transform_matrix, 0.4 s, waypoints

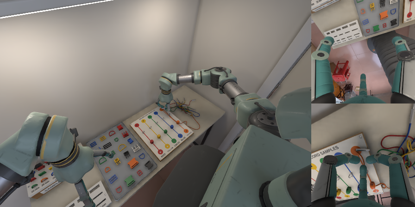R 515 -400 802, 0 0 -100, -89 -46 0, 17, tips 0 -17 132, 15 8 133, -14 9 133. L 405 171 1071, 0 0 -100, 0 -100 0, 142, tips 0 82 147, 71 -41 147, -71 -41 147. Base. Camera 159 149 1537, 43 -54 -73, -78 -62 -1
right matrix: 0.458 -0.889 -0.002 0.515 -0.889 -0.458 0.000 -0.400 -0.001 0.002 -1.000 0.802; gripper: 0.017; thumb: 0.000 -0.017 0.132; index: 0.015 0.008 0.133; middle: -0.014 0.009 0.133
left matrix: 1.000 0.000 -0.002 0.405 0.000 -1.000 0.001 0.171 -0.002 -0.001 -1.000 1.071; gripper: 0.142; thumb: 0.000 0.082 0.147; index: 0.071 -0.041 0.147; middle: -0.071 -0.041 0.147
base: 0.000 0.000 0.000

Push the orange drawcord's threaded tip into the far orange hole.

right matrix: 0.421 -0.907 -0.002 0.514 -0.907 -0.421 0.002 -0.401 -0.002 0.001 -1.000 0.800; gripper: 0.016; thumb: 0.000 -0.016 0.132; index: 0.014 0.007 0.133
left matrix: 1.000 0.000 -0.003 0.405 0.000 -1.000 0.001 0.171 -0.003 -0.001 -1.000 1.071
base: 0.000 0.000 -0.001
